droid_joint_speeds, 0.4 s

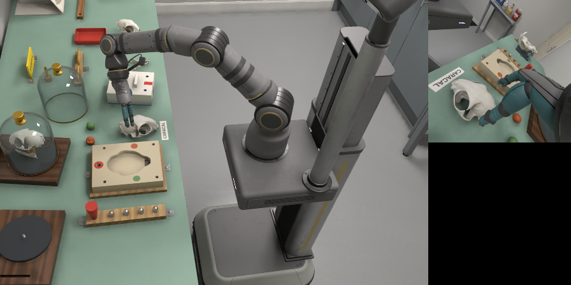R joints 25 45 -6 69 34 91 -125, 477 -134 82, -8 0 -100, 0 100 0, 77, tips 13 -7 104, 20 81 107, 5 85 105. Torso joints 497. Base. Camera 455 855 1079, -17 -64 -75, -98 17 8

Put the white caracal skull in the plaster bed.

[0.02, 0.14, 0.03, 0.05, 0.00, -0.17, -0.09, 0.07, 0.000, 0.005, 0.001, -0.001, -0.001, 0.001, 0.000, -0.002, 0.000, 0.000, 0.000, 0.000, 0.000]
